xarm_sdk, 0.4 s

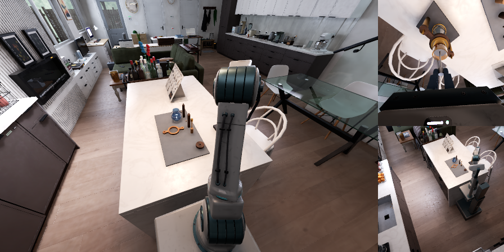R 570 -375 283, 35 -30 -89, 63 77 -1, 13. Base. Head -19 42. Camera 3 123 713, 70 -24 -67, -32 -95 0
arm.set_servo_cartesian([569.9, -375.2, 282.9, -179.3, 27.4, 141.0])
arm.set_gripper_position(99)
base.move(0.0, 0.0, 0.0)
head.move(-18.9, 42.4)

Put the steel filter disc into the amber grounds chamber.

arm.set_servo_cartesian([570.0, -375.5, 243.1, -179.3, 27.5, 140.9])
arm.set_gripper_position(0)
